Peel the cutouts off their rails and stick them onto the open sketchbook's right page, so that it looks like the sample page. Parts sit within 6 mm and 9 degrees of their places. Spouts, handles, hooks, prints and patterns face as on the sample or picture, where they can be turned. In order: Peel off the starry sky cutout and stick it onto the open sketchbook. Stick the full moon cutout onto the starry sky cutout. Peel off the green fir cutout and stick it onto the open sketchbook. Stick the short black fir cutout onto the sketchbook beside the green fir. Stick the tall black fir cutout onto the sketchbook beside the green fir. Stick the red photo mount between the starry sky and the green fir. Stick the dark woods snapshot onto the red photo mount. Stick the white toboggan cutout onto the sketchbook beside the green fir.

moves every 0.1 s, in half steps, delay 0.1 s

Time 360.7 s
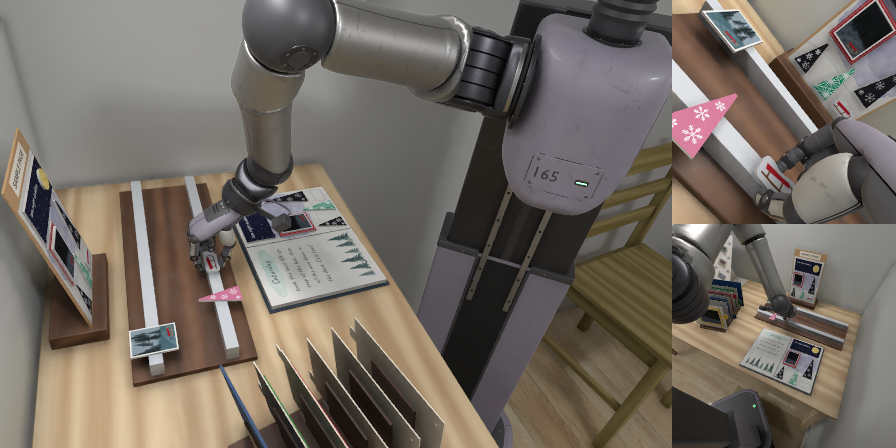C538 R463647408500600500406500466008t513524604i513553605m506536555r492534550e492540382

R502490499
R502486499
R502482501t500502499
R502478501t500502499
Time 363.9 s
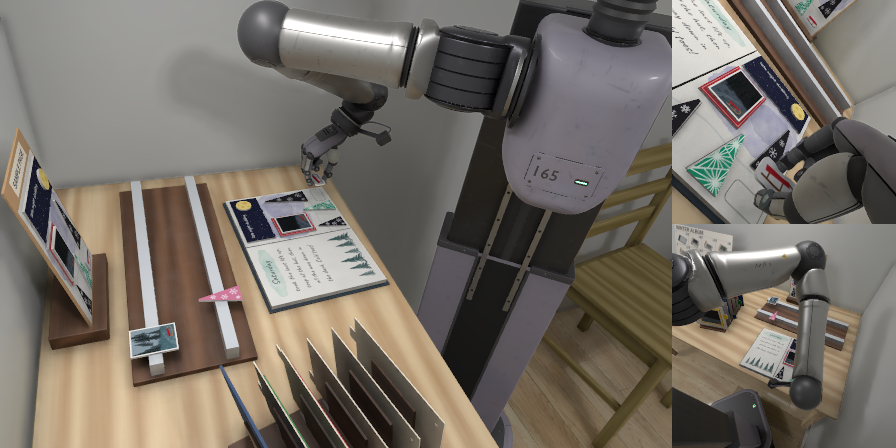C538 R505644473500600500408500461008t512524605i513553606m506536561r492534555e482562440

hold
hold
hold
hold
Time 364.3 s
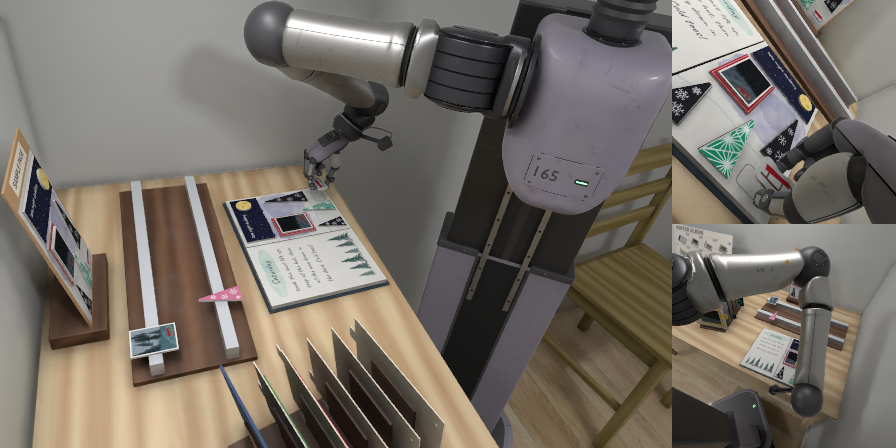C538 R506647474500600500408500460008t513524605i513553606m506536562r492534555e483563443

hold
hold
R501498496
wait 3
R501502498
R499506498
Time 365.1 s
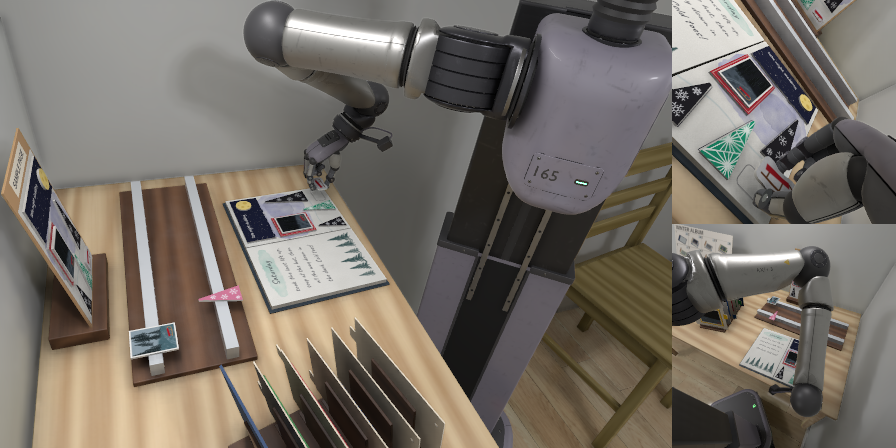C538 R506647474500600500408500460008t513524605i513553606m506536562r492534555e483563443

R499514498
R499518498
R501518498
R501514498
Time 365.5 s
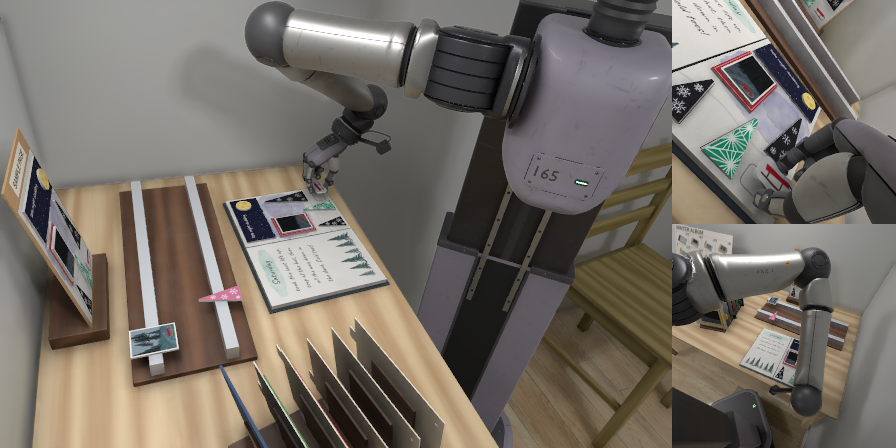C538 R506649474500600500408500460008t513524605i513553606m506536562r492534555e484563444

hold
hold
hold
hold
Ri500499500
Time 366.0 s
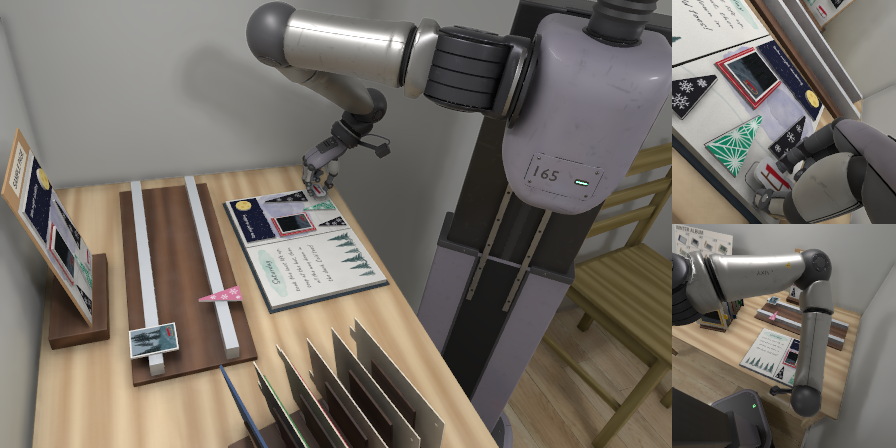C538 R506651474500600500408500461008t513524605i513553606m506536562r492534555e484564445

Rt500501500i500501500
Rt500498500i500502500
Rt500497500i500503500
hold
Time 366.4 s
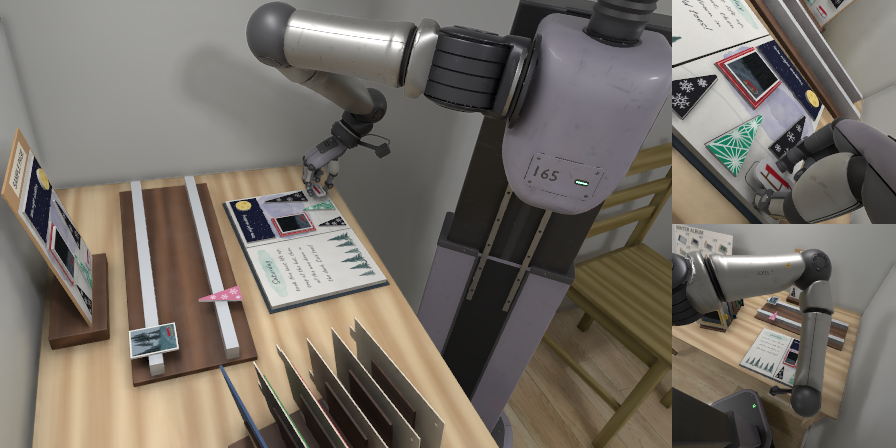C538 R506651474500600500408500460009t513523605i513554606m506536562r492534555e484564445

hold
hold
hold
Rt500501500
